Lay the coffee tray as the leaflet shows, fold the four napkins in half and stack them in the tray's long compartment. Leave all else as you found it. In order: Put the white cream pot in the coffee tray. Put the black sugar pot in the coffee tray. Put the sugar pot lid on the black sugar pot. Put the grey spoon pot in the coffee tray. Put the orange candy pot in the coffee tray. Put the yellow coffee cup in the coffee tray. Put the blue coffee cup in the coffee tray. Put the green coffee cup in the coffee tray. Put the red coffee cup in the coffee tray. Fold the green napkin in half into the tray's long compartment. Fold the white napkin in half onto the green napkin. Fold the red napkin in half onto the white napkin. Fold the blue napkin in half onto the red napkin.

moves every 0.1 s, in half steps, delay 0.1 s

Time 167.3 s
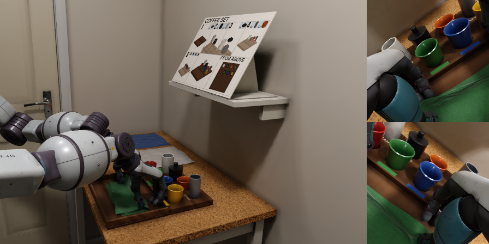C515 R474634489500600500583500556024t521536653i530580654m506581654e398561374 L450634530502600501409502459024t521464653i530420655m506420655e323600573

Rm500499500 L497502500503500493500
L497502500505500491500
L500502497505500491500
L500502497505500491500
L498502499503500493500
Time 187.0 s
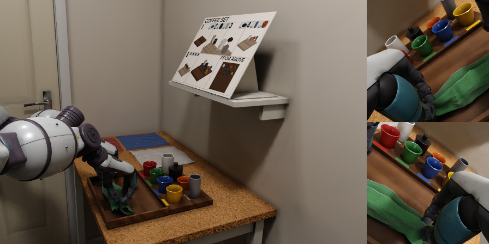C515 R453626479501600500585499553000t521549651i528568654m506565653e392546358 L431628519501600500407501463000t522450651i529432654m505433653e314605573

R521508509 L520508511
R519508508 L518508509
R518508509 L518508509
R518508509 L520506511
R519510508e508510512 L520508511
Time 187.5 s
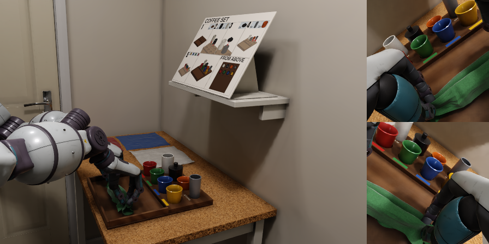C515 R458628481501600501585499553000t521549651i528568654m506566653e393551362 L435630521500600500407501463000t522450651i529432654m505433653e316604573

R518508509 L520508511
R518508509 L518510509
R517508508 L517508511e508490506
R515506507 L514506508
R512504504 L512504507
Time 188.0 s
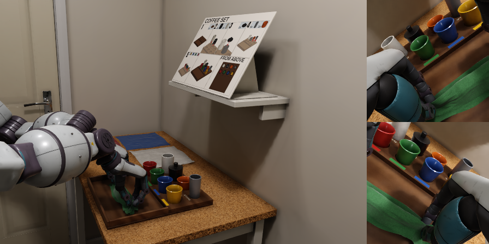C515 R462630483501600500585499553000t521549651i528568654m506566653e394553364 L439632523500600500407500463000t522450651i529432654m505433653e318603573

R506506502
hold
hold
hold
hold
R500494500 L499496502
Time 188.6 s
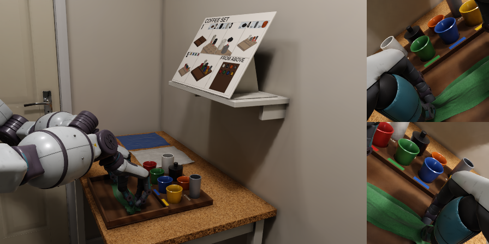C515 R463631484501600500585499553000t521549651i528568654m506566653e394555366 L441632524501600500407501462000t522450651i529432654m505433653e319602573

R498488499 L497488500
R497482497 L496482499
R495480496 L497478497
R495476496 L494474498
R495472496499500502500 L494468498
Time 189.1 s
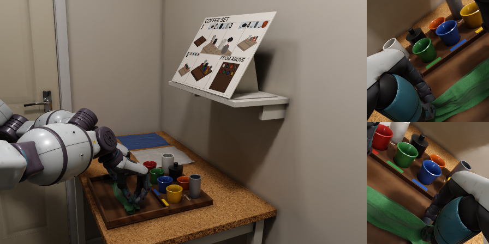C515 R462628484501600501585499553000t521549651i528568654m506566653e395552364 L440629524501600500407501463000t522450651i529432654m505433653e319601573

R495468496 L494468498
R494468495 L494468498
R489472494 L488472496
R482480491 L483478492499500502500
R476490486 L474492487e495502503
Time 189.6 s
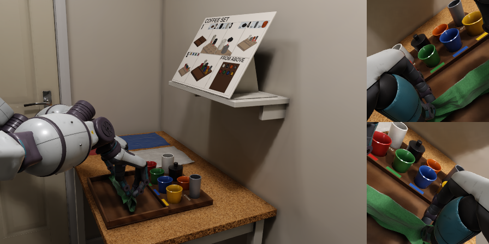C515 R460620482501600500585499553000t521549651i528568654m506566653e395547362 L438621523501600500407501462000t522450651i529432654m505433653e320601573

R470502483 L470500483
R467506481 L465506482
R465508482 L466508485
R469506485 L469508485
R471506485 L470506486
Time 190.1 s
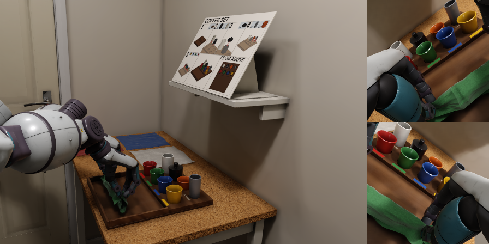C515 R453621478501600500585499553000t521549651i528568654m506565653e393541357 L430621519500600500407500462000t522450651i529432654m505433653e316604573

R476504486 L473504486
R477504487 L476504488
R478502490 L479502488
R478502490 L479502491
R479500488 L478502490
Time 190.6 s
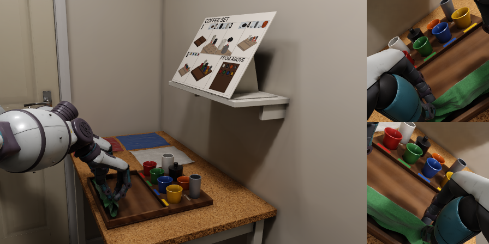C515 R447622476501600500585499553000t521549651i528568654m506565653e392536354 L425622516500600500407500462000t522450651i529432654m505433653e313605573

R479502488 L478502490e492504504
R479500488 L479502488
R479502488 L479502491502500501500
R480502489 L479502491
R480504489 L479502491
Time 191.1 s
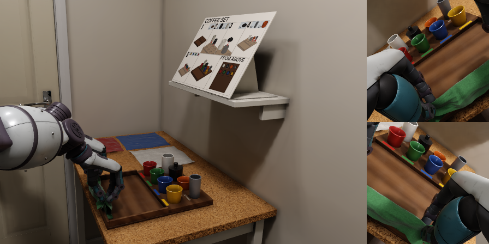C515 R441622473501600500585499553000t521549651i528568654m506565653e391530352 L419623513500600500407500462000t522450651i529432654m505433653e310607572

R483506492 L483506492
R486508492 L486508492
R488510493 L488510493
R488510493 L488510493
R488512496 L488512496
